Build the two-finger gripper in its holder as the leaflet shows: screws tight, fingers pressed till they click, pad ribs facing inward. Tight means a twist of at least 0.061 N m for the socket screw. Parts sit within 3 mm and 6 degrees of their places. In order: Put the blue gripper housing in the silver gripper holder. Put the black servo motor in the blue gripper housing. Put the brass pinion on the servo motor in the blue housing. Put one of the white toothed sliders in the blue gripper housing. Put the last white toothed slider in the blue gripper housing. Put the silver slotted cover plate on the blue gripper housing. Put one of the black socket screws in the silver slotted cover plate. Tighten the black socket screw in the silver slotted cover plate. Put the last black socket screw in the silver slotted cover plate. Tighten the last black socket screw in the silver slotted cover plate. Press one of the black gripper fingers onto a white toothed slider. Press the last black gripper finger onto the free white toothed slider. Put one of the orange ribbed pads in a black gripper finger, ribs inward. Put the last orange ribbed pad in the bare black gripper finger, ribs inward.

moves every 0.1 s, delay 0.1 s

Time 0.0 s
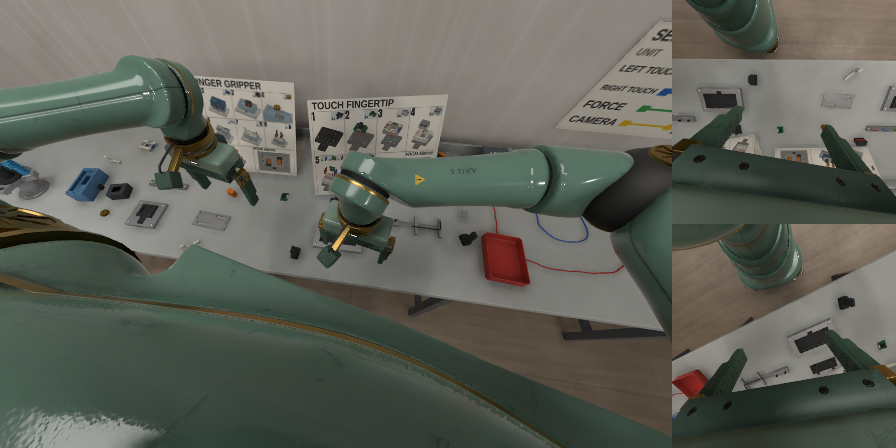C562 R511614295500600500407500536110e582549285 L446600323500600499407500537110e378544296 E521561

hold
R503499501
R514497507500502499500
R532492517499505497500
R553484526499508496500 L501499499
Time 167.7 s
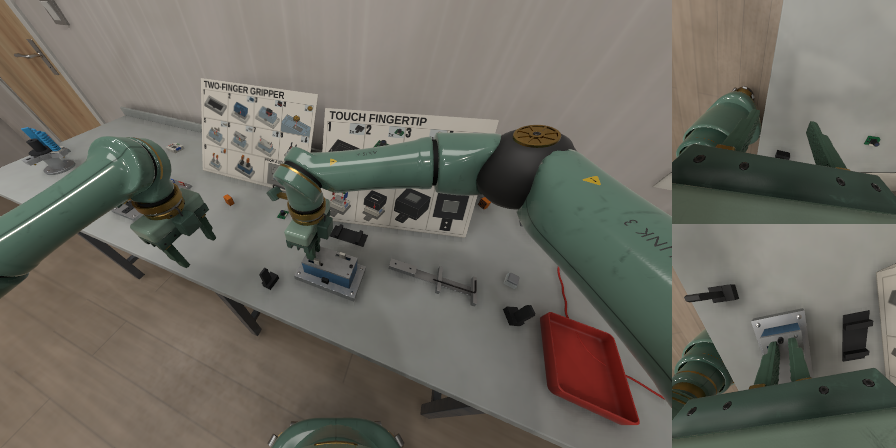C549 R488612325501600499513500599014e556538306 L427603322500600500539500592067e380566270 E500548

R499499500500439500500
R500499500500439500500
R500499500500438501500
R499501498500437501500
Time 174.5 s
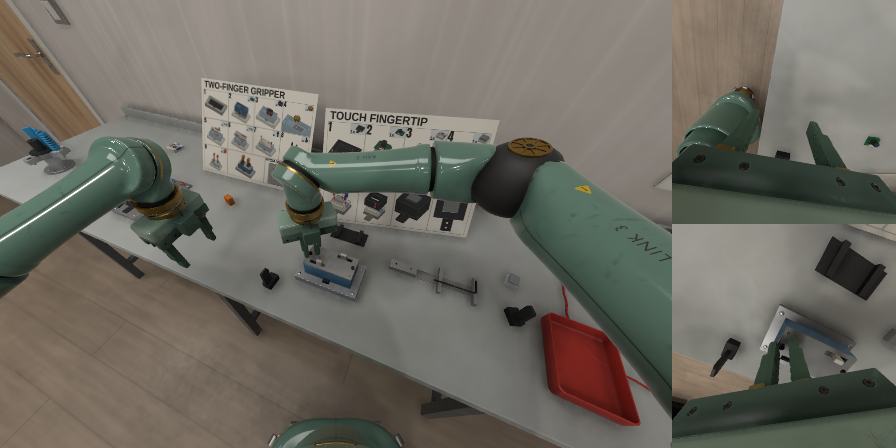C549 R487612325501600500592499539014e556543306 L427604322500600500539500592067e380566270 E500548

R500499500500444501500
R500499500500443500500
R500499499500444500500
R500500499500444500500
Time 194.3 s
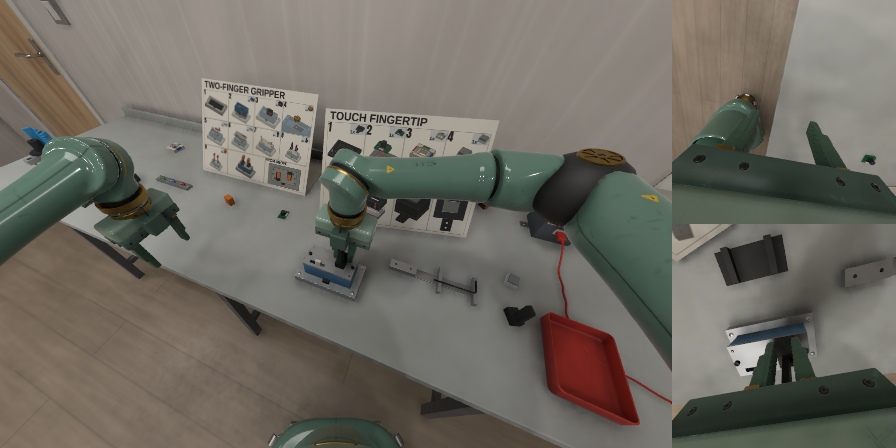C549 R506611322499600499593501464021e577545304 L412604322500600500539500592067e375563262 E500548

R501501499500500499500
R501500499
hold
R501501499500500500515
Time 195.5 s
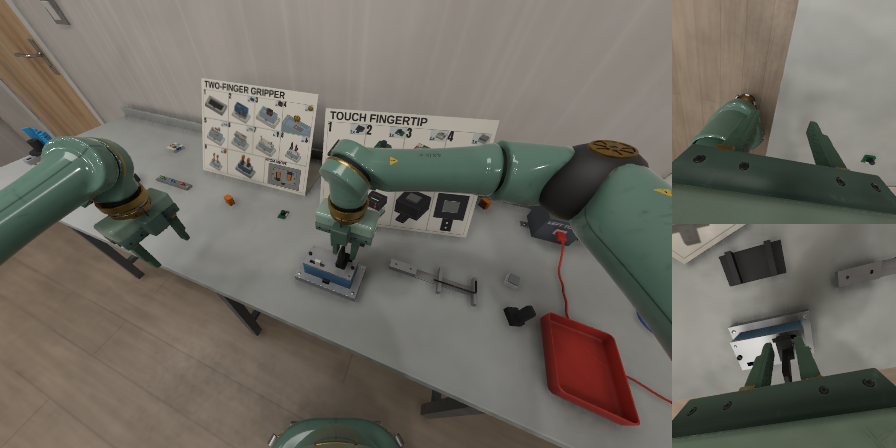C549 R506605321500600500593500464029e577543304 L412603322500600500539500592067e375563262 E500548

R524457492500498500500
R542472487500496500511
R553489484500495500500
R558501483499494500500
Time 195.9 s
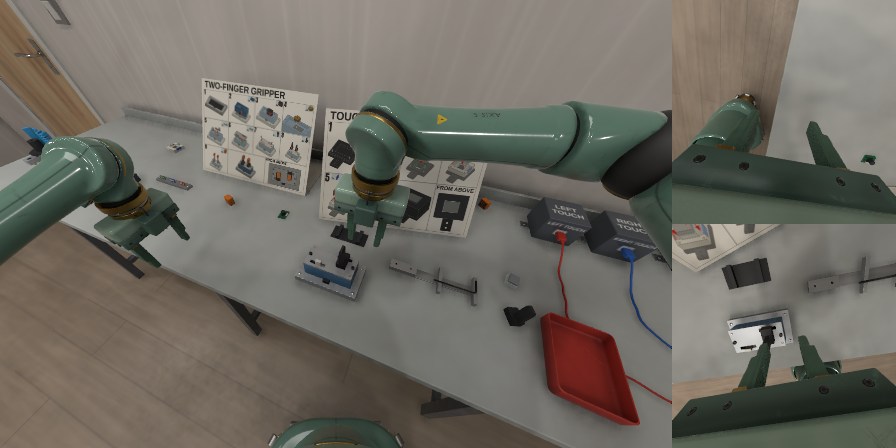C549 R518590318499600500594501467040e587533302 L412603322500600500539500592067e375563262 E500548

R560508482499493499500
R559511482500493499500
R560513482500492499500
R559513482499492499500
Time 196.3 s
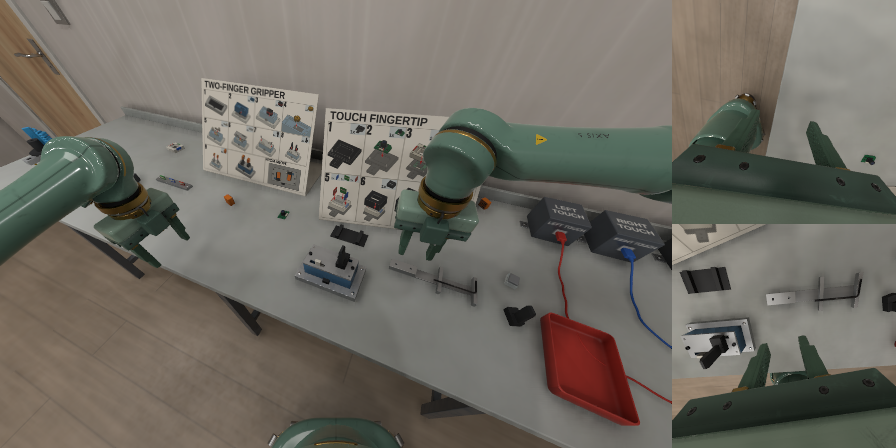C549 R542593311499600500597501477040e609533290 L412603322500600500539500592067e375563262 E500548

R559513482499492499500
R560513482500492499500
R560512481500492499500
R559512481500492499500
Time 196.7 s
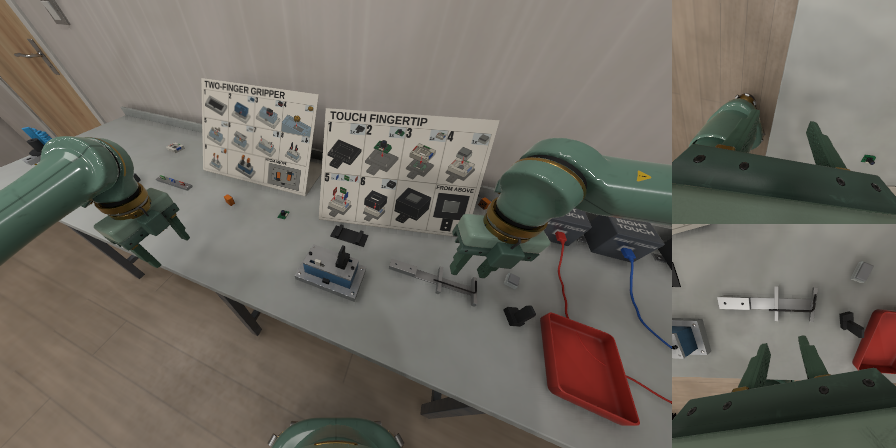C549 R570599303499600500599501490040e631536263 L412603322500600500539500592067e375563262 E500548

R558512482500493499500
R552511484500495499500
R539509487499497499500
R524506492499498499500
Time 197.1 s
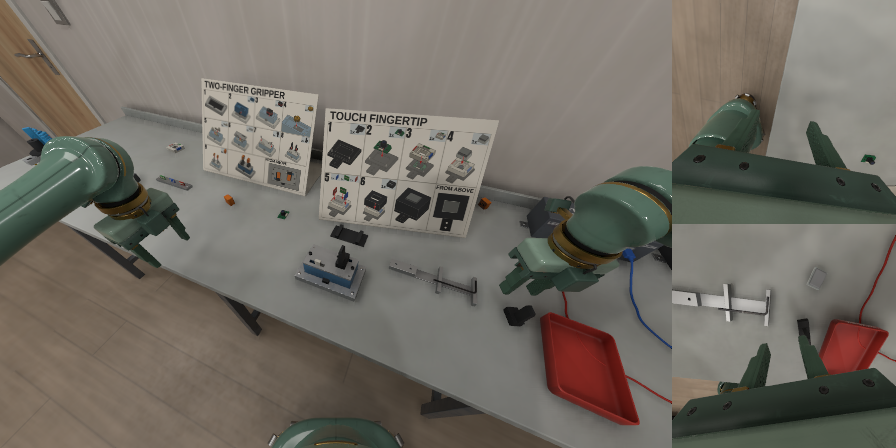C549 R589603297499600500600501497040e638538246 L412603322500600500539500592067e375563262 E500548

R511502497
R503500499
hold
hold
B501500498
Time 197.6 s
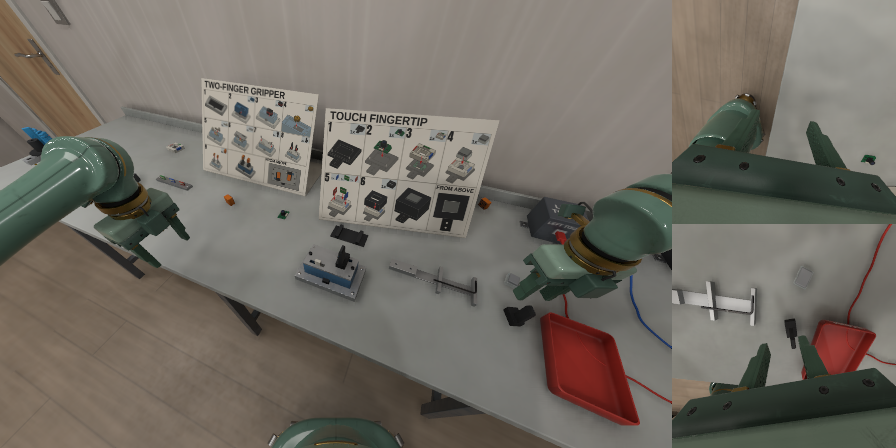C549 R593604296500600500600500498040e639539240 L412603322500600500539500592067e375563262 E500548

B505501491
B511502481
B514502475
B512501478
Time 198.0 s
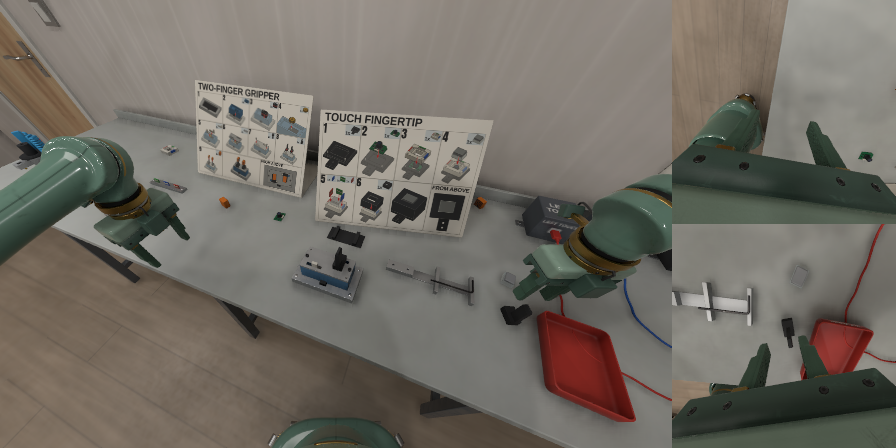C548 R593603296500600500600500498040e639539241 L412603323500600500539500592067e375564263 E500548

B507501487
hold
hold
hold
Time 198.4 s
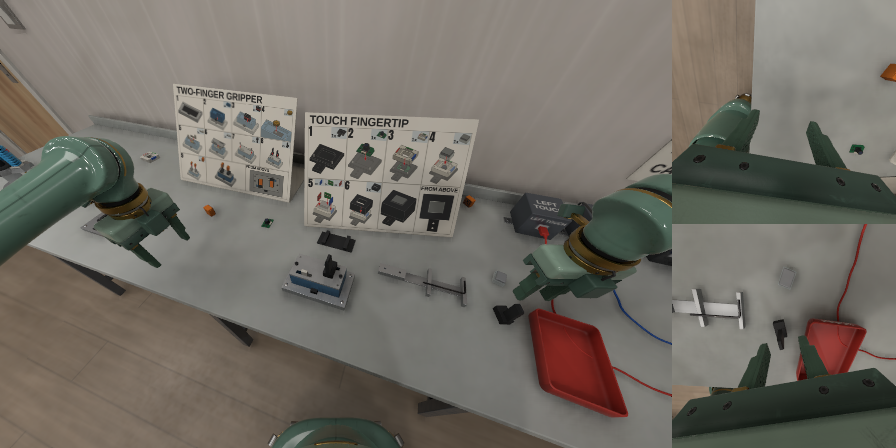C549 R593604296500600499600500498040e639539240 L412603322500600500539500592067e375563262 E500548

hold
hold
hold
R500499500
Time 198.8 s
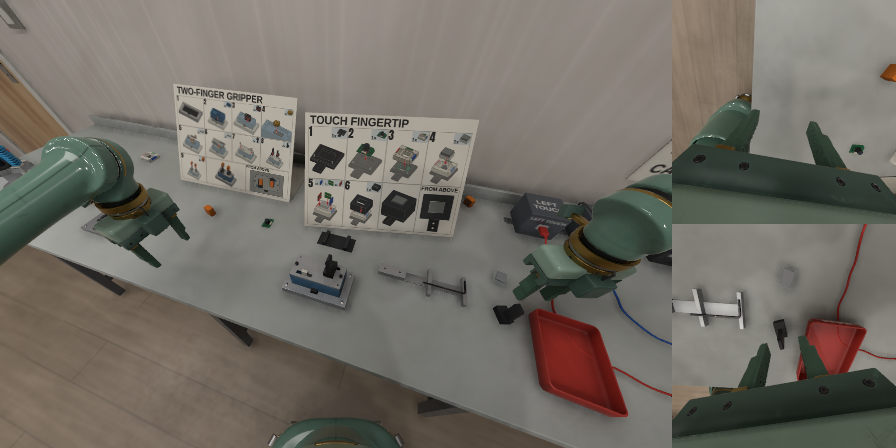C549 R593604295500600499600500498040e639539240 L412603322500600500539500592067e375563262 E500548

R499499500
R499498501
R499498500501499500500
R500499500
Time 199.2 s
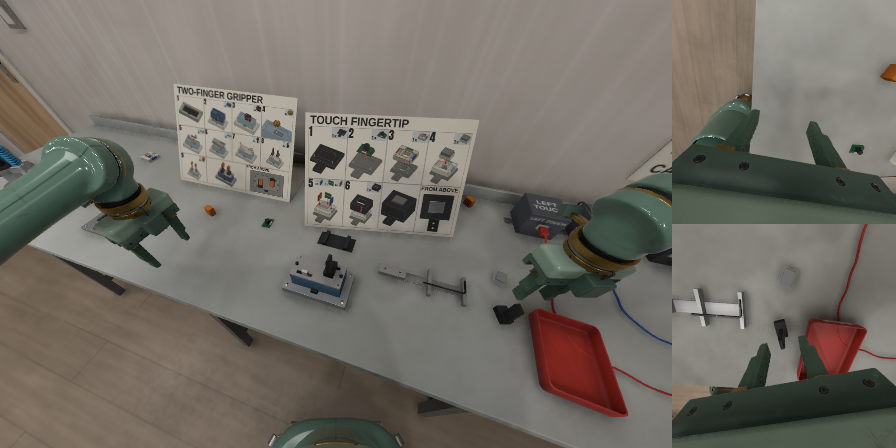C549 R593603296500600499600500498040e639539240 L412603322500600500539500592067e375563262 E500548

hold
hold
hold
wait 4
R497506500
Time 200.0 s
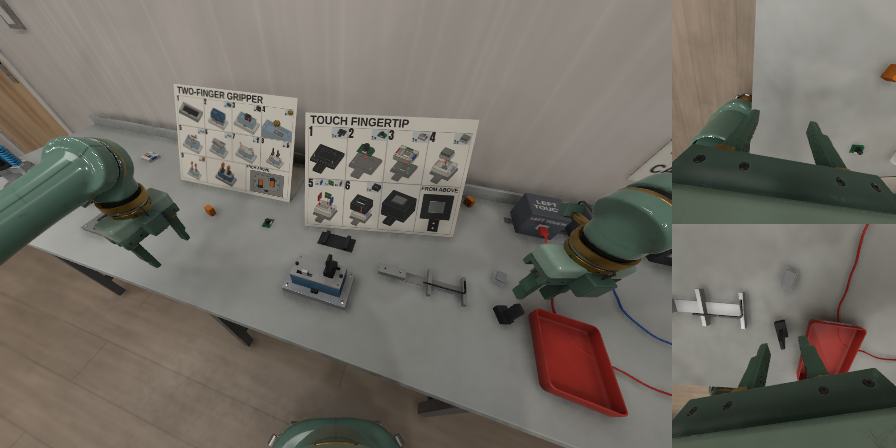C549 R593603296500600500600500499040e639539240 L412603322500600500539500592067e375563262 E500548

R495512501499501500500
R496518501
R497522500
R499530500
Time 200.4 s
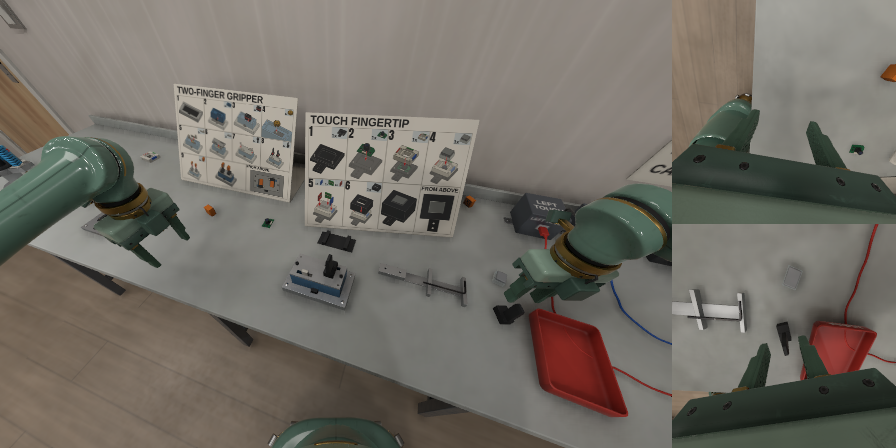C549 R591609296500600499600500498040e639540242 L412603322500600500539500592067e375563262 E500548

R500535500
R500532500
R500523499
R500513499501500500500
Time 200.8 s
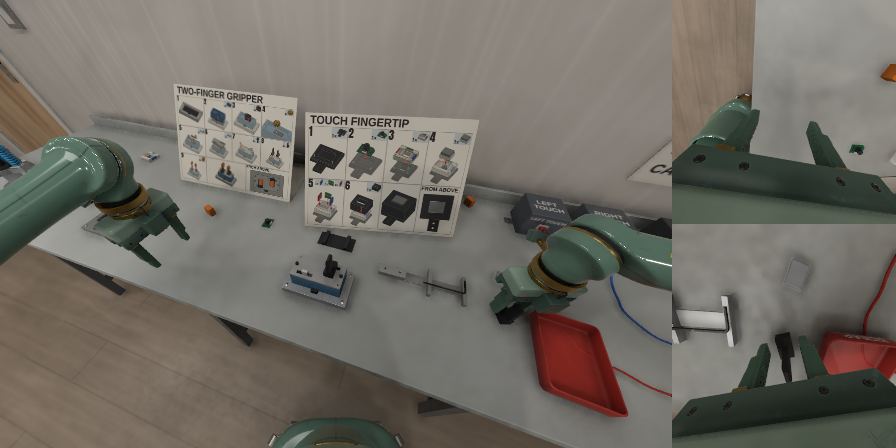C549 R591622296500600499600500498040e638542246 L412603322500600500539500592067e375563262 E500548

R500507500
R500503500
hold
hold
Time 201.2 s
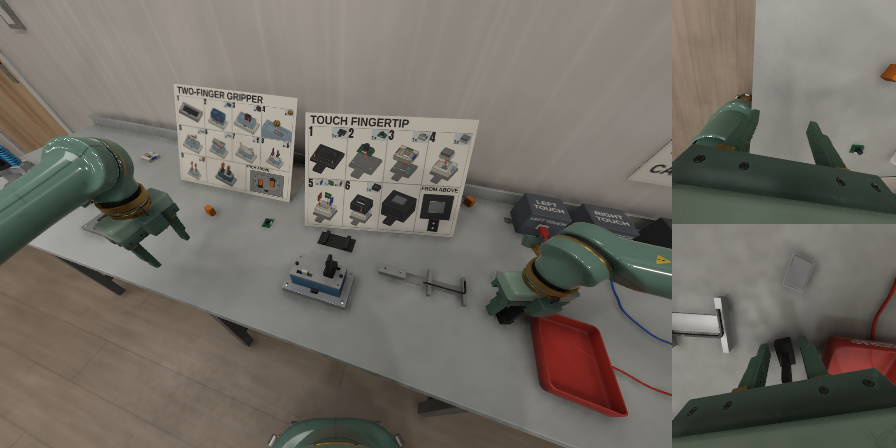C549 R591625296500600499600500498040e638543247 L412603322500600500539500592067e375563262 E500548

R500499499500500500460
hold
hold
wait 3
R500492500
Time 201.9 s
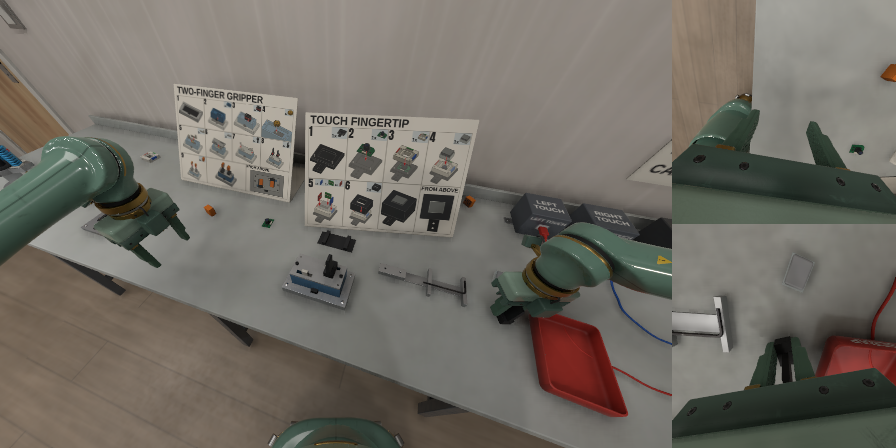C549 R591625296500600499600500498021e638543247 L412603322500600500539500592067e375563262 E500548

R499482500500499500500
R496467499500493500500
R490457500500485500500
R476461501500474500500
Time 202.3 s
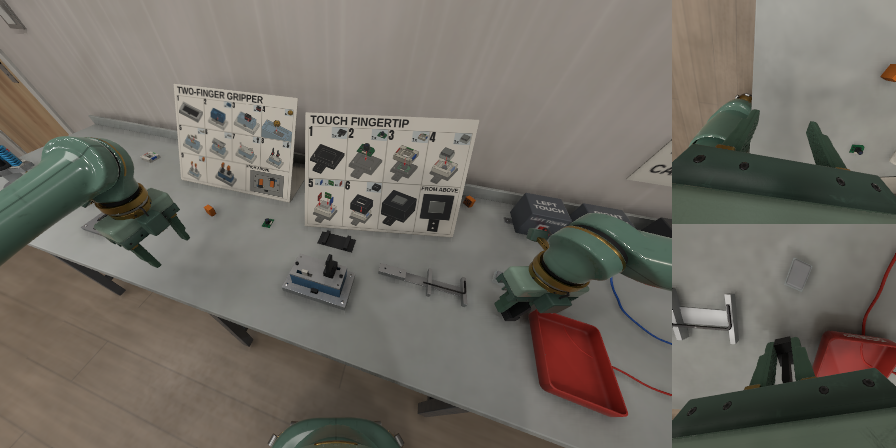C549 R590615296500600500600500505021e638541245 L412603322500600500539500592067e375563262 E500548

R462472502499464500500e491491531
R455483503499458500500e486491541
R453489504500456500500e483490544
R452493503500456500500
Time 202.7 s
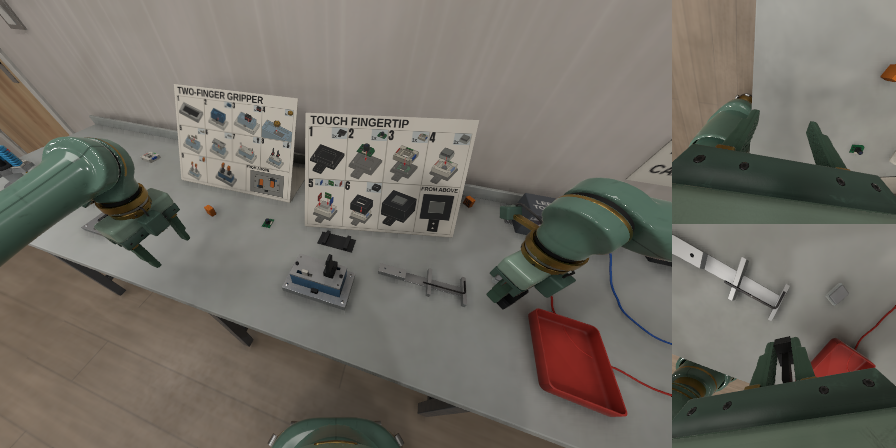C549 R577605297500600499588500548021e635539255 L412604323500600500539500592067e375564262 E500548

R452495503500457500500
R451496503500460501500
R452496503500464501500
R462496502500473501500
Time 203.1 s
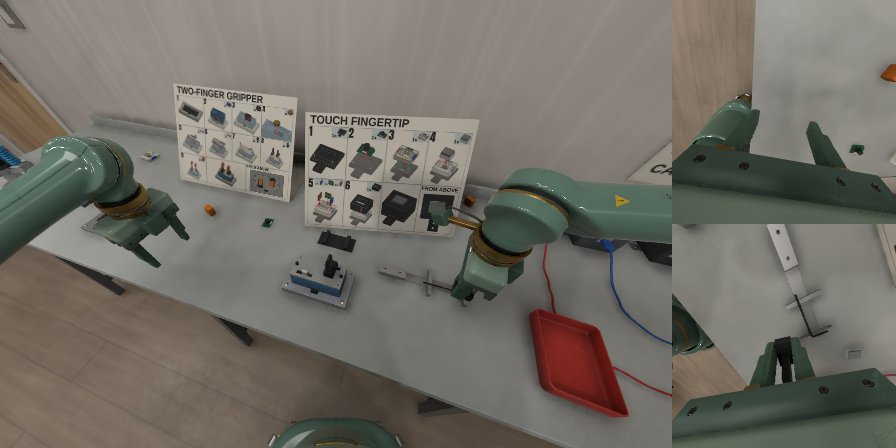C549 R557603298501600500544500590021e624535275 L412603322500600500539500592067e375563262 E500548

R476497501501485501500
R489499500501494501500
R497500500500498501500
hold
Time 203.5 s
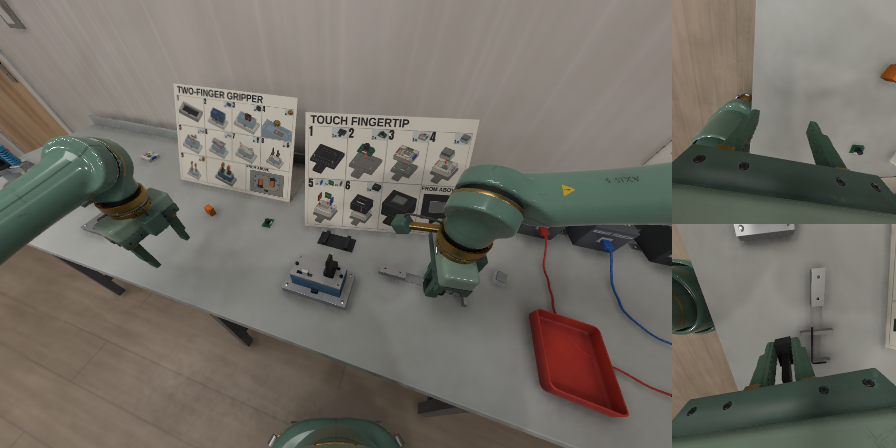C549 R546602299501600500518499598021e616534284 L412603322500600500539500592067e375563262 E500548

R500499500
hold
B504505500
B510513499
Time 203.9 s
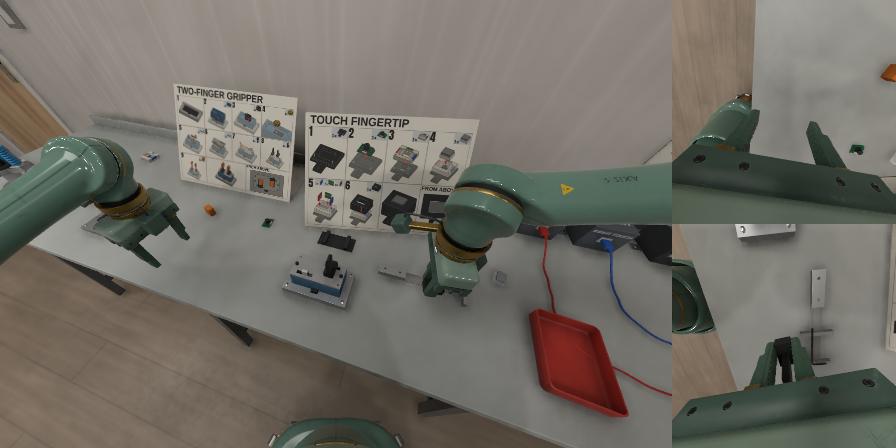C549 R546602299500600500518500598021e616534284 L412603322500600500539500592067e375563262 E500548

B514519499
B516521500
B514518500
B509512499
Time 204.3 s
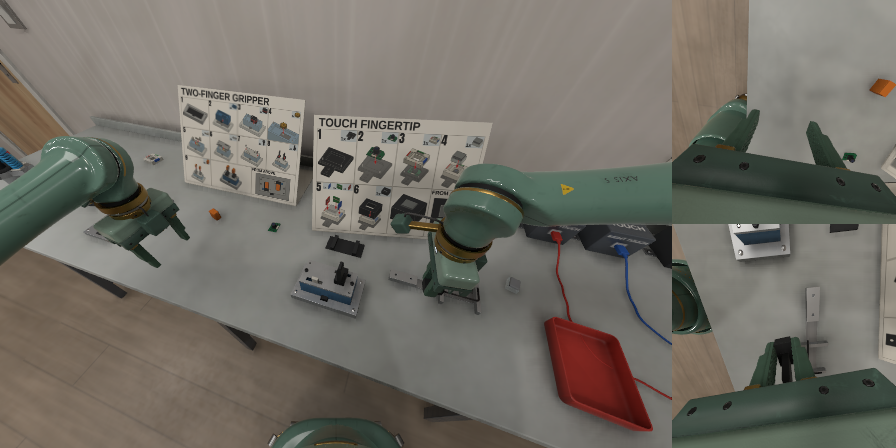C549 R546602299500600500518500598021e616534284 L412604322500600500539500592067e375563262 E500548

hold
hold
hold
hold
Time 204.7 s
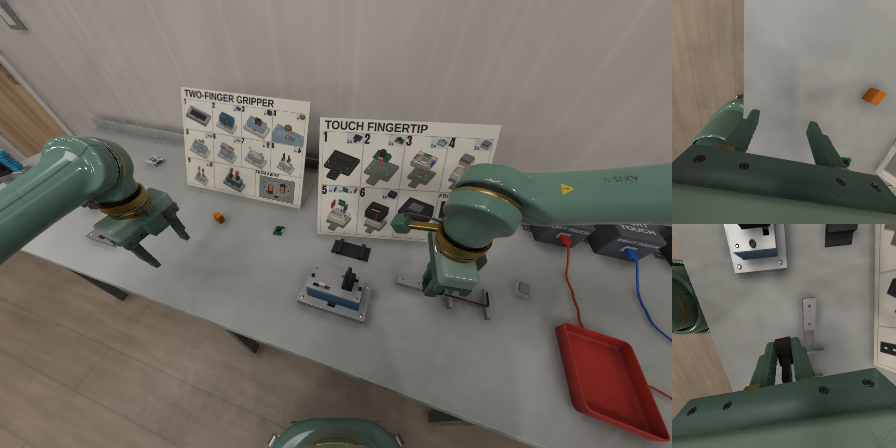C549 R546602299500600500518500598021e616534284 L412603322500600500539500592067e375563262 E500548

hold
R500491499500497500500
R499481499500491500500
R491467500500481500500
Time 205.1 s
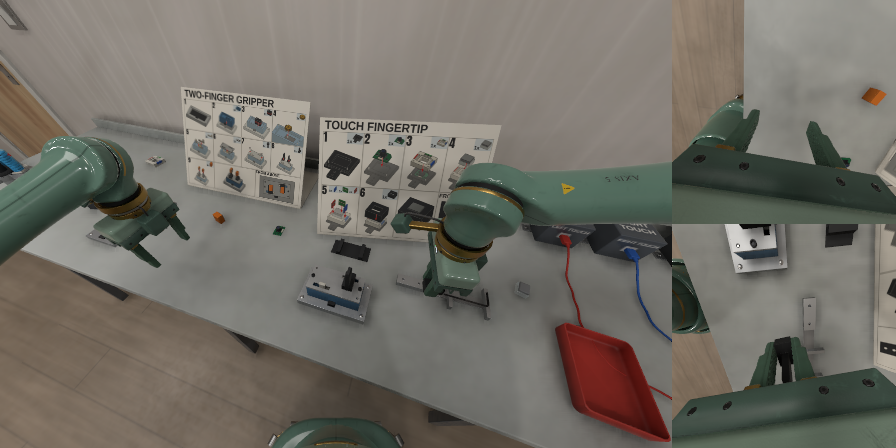C549 R546601299500600500516500599021e616533284 L412603322500600500539500592067e375563262 E500548

R481459502500472500500
R465466504500465500500
R451479505500460499500
R443490506500458500500
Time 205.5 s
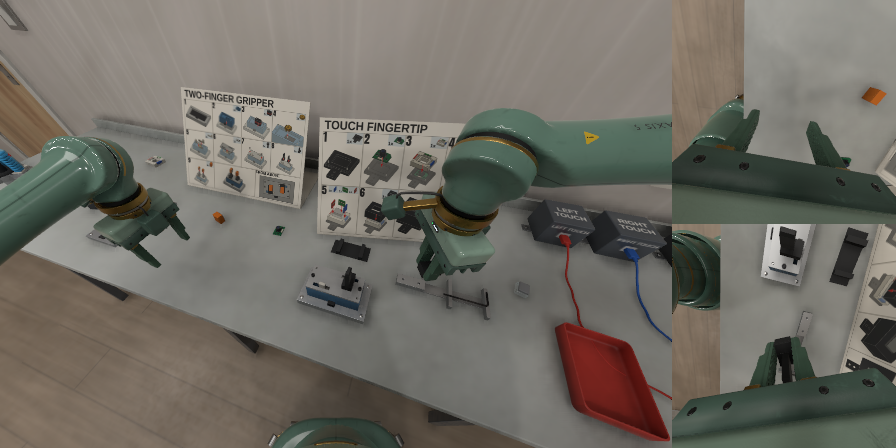C549 R538587300500600500479500598021e609524288 L412603322500600500539500592067e375563262 E500548

R442495506500457500500
R443501506500458501500
R443506506500460501500
R445518506500464501500
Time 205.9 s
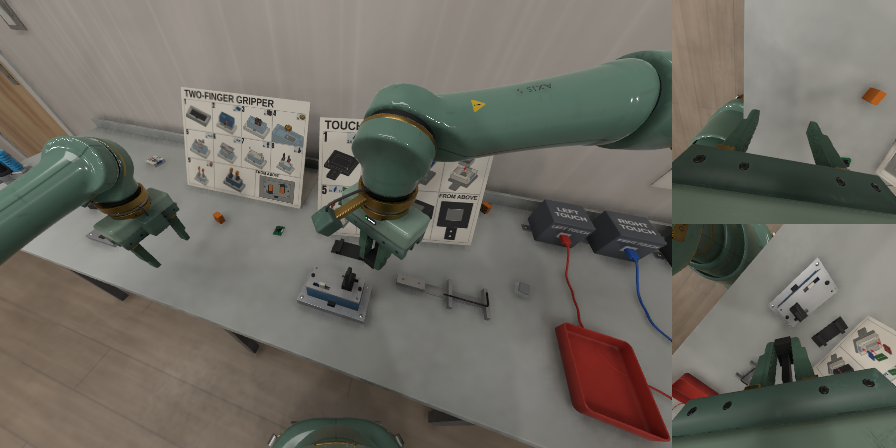C549 R514584303501600500426501567021e586519299 L412603322500600500539500592067e375563262 E500548

R451529505501469501500
R470537503501481501500
R489538502
R500531501
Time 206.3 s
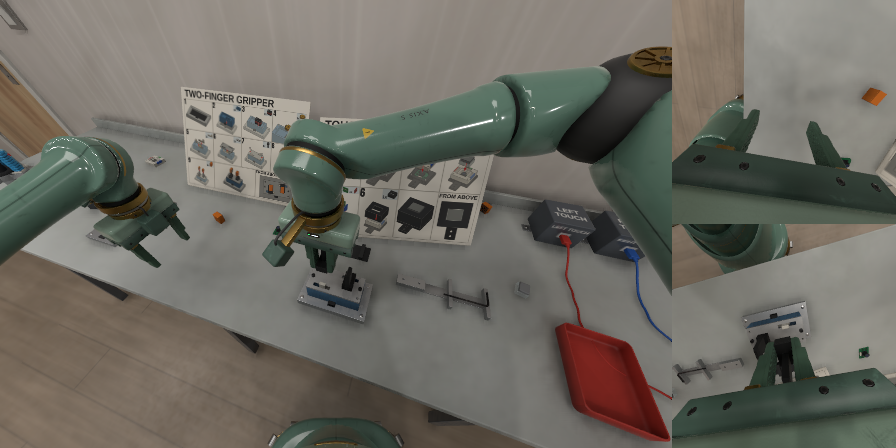C549 R495595305501600500405501530021e566523304 L412603322500600500539500592067e375563262 E500548

R502520500
R501509499
hold
hold
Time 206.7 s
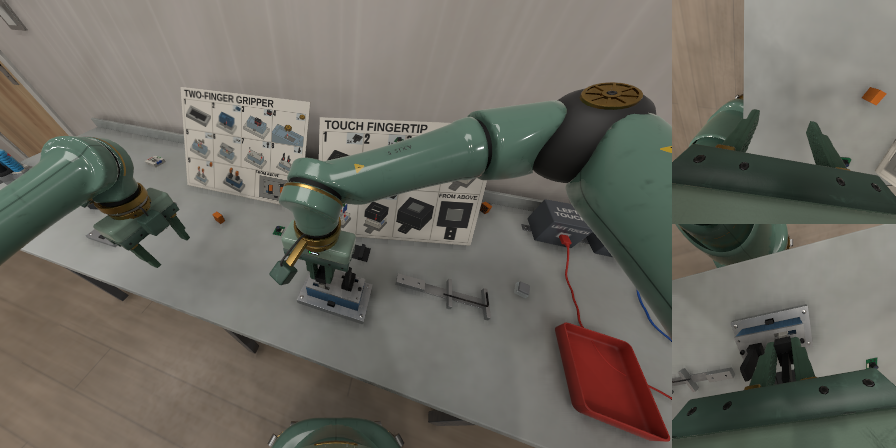C549 R495604305500600500404500530021e565529305 L412603322500600500539500592067e375563262 E500548

R500500500
hold
hold
hold
hold
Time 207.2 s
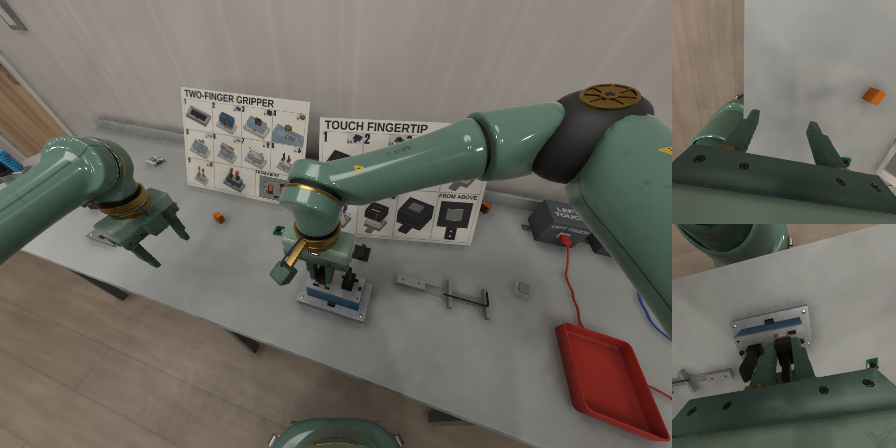C549 R495604305500600500405500530021e565529305 L412603322500600500539500592067e375563262 E500548

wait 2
R501501499501501500500
R501504499501502499500
R501505498501502499500
R500505499
R500505499
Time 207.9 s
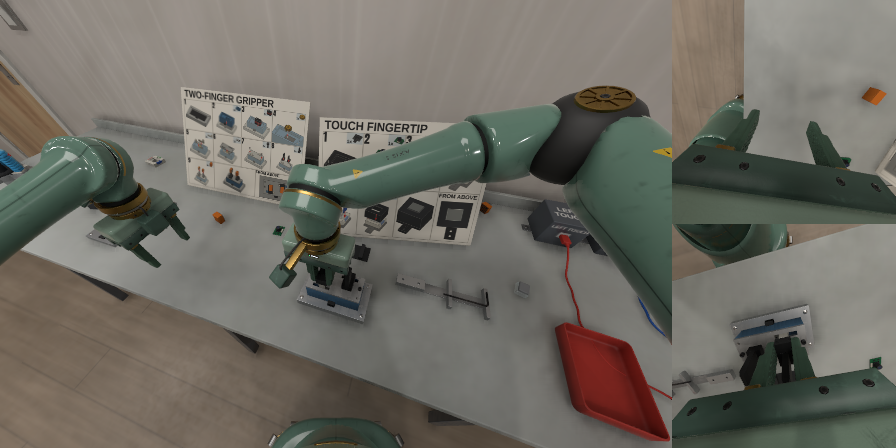C549 R495605305501600501405501532021e564530305 L412603322500600500539500592067e375563262 E500548

R500505500
R500505500
R500505500
R499505499
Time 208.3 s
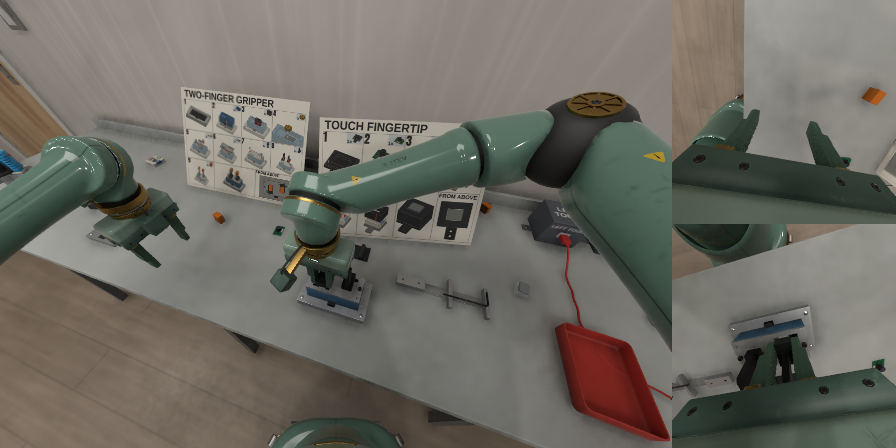C549 R495608305501600501405501532021e564531305 L412603322500600500539500592067e375563262 E500548

R498505499
R499505499
R500505500
R500505499
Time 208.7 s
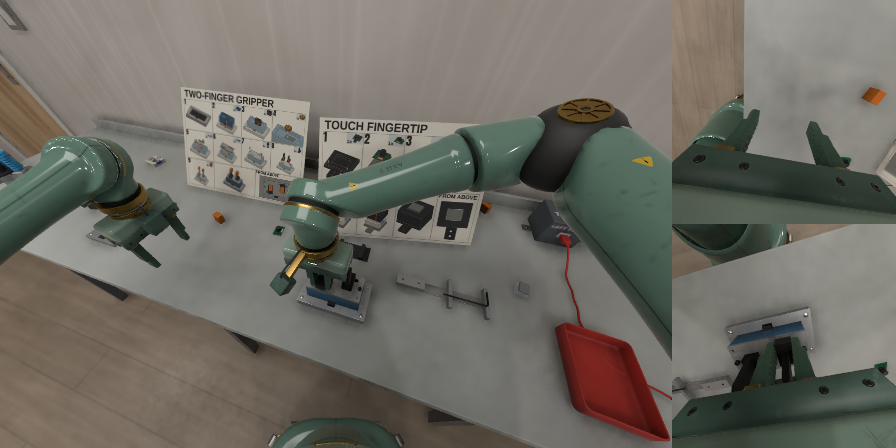C549 R495610305501600501405501532021e563533306 L412603322500600500539500592067e375563262 E500548

R500504499
R500500500
hold
R500500499
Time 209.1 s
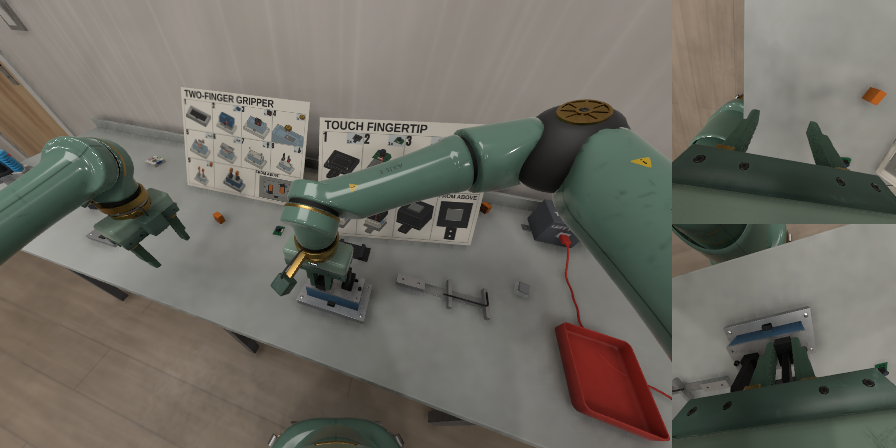C549 R495610305501600501405501532021e563533306 L412603322500600500539500592067e375563262 E500548

hold
hold
hold
R500500499500500500514 L500500506500496500477
R500498499500500500509 L501500513500490500500
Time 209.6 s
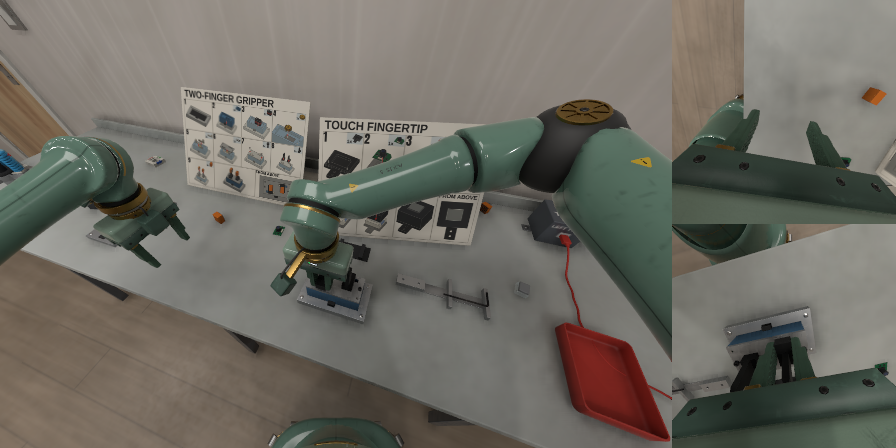C549 R494610305501600502405501532021e563533306 L412603322500600500539500592067e375563262 E500548

R500492500 L502501525500479500500
R500481500 L502503533500470500500
R501464499 L502503537500463500500
R505450500 L502502538501459500500
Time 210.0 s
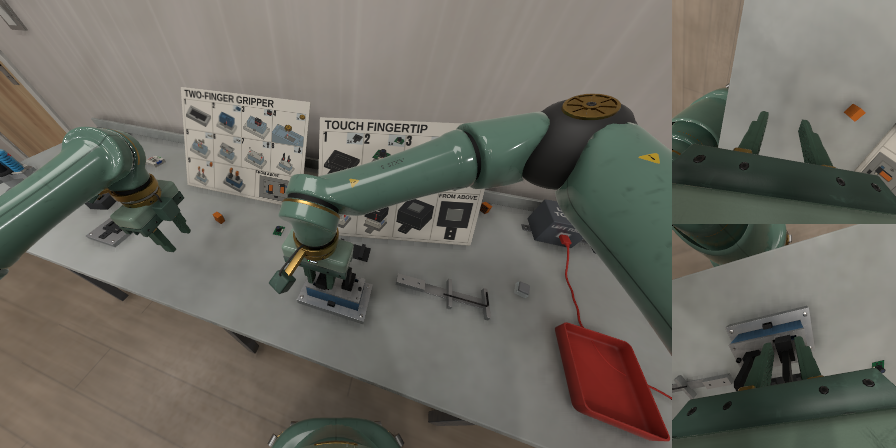C549 R494607305501600502405501532030e564531305 L413604332500600499513501599044e380564270 E500548

R521452506 L502502537501458501500
R539463511 L502503536501458501500
R553477516 L503505537501459501500
R559488518 L503506538501461500500
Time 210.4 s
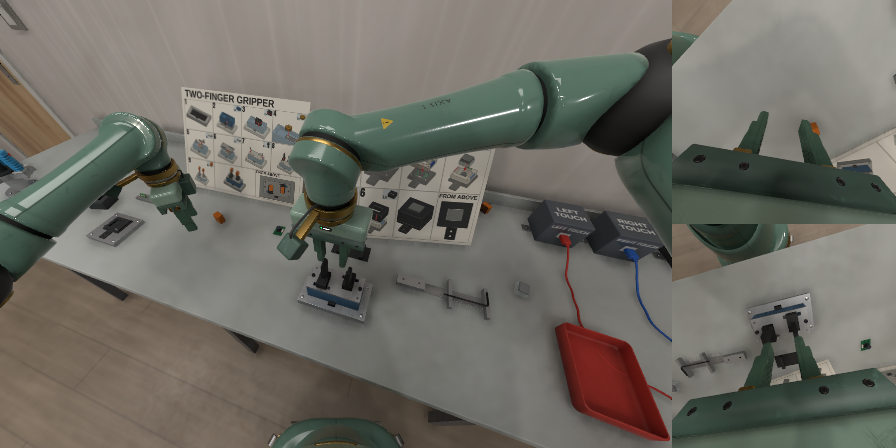C549 R505587308501600502405500532030e579517301 L414606350500600499448501586044e392562284 E500548

R561496519 L502508534501468500500
R562501519499500500500 L501510528501476501500
R561507518 L500510518502487501500
R559514517 L500509509
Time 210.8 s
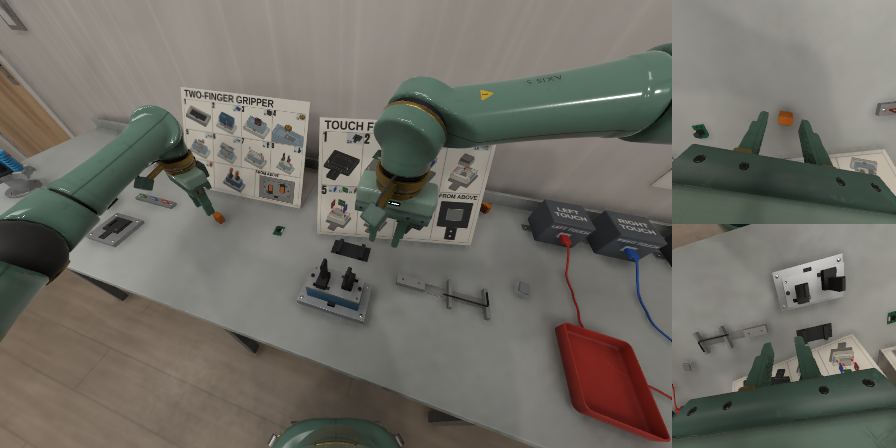C549 R527586315500600501405500532030e596517295 L414609362500600499419501559044e401561292 E500548

R546528514 L500506503
R530540509
R516538505 L500500500500500500500
R506526502
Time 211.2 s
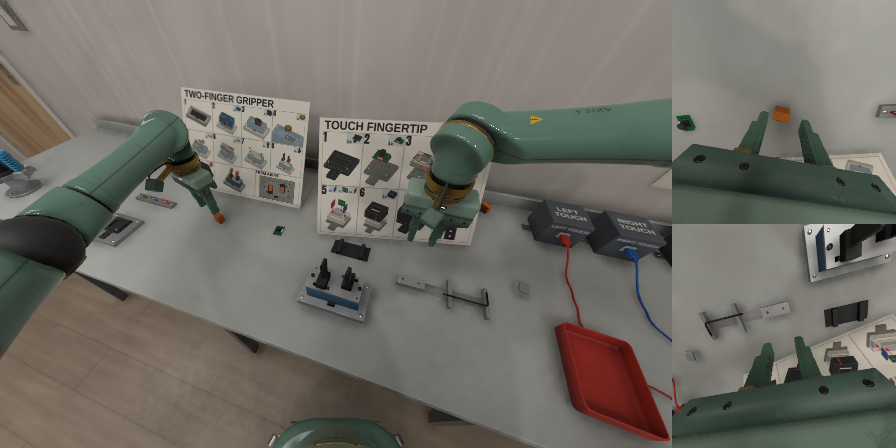C549 R547599321500600500405500532030e609525288 L415612364500600500417500556044e403561293 E500548

R501512500
hold
R500500499
hold
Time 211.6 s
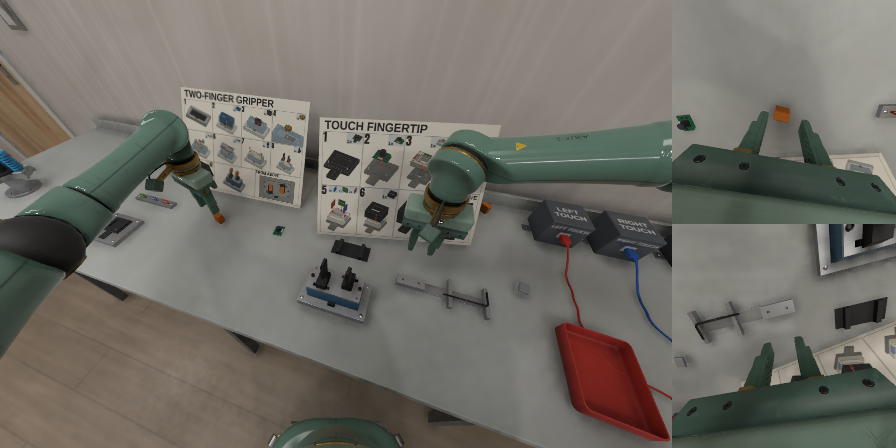C549 R548603322500600500405500532030e609527289 L415612364500600500417500556044e403561293 E500548

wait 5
L502506502500502500500
L504513504500504500500
L504517503
L503517502501502500500
